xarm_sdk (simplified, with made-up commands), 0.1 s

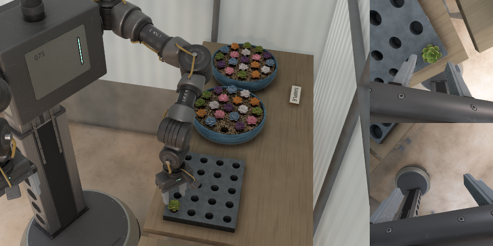R 482 -411 485, 0 0 -100, 0 -100 0, 110. L 534 57 101, 0 0 -100, -29 -96 0, 52. Base. Camera 1128 -640 1289, -45 57 -69, 77 64 2
right.set_servo_cartesian([481.6, -410.8, 484.7, 180.0, 0.0, 0.0])
right.set_gripper_position(850)
left.set_servo_cartesian([534.2, 57.4, 100.5, 179.8, 0.2, -17.0])
left.set_gripper_position(401)
base.move(0.0, 0.0, 0.0)

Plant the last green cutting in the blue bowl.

right.set_servo_cartesian([481.5, -410.9, 484.7, 180.0, 0.0, 0.0])
left.set_servo_cartesian([534.4, 57.2, 92.4, 179.8, 0.2, -17.0])
